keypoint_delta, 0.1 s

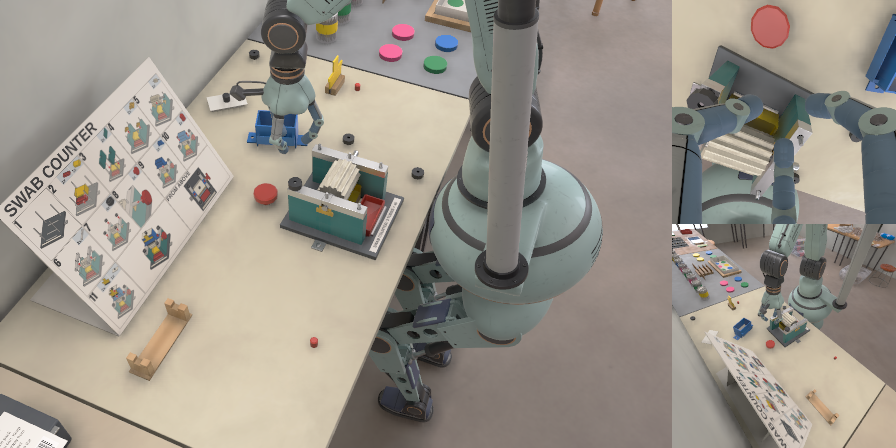R -70 857 926, 0 100 0, 41 0 91, 39, tips 0 -27 146, 24 14 147, -24 14 146. Base. Camera 1013, 2 77 64, 100 -2 0

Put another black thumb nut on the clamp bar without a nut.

R493506558524501494476501504t500500500i500500500m500500500 B500500500
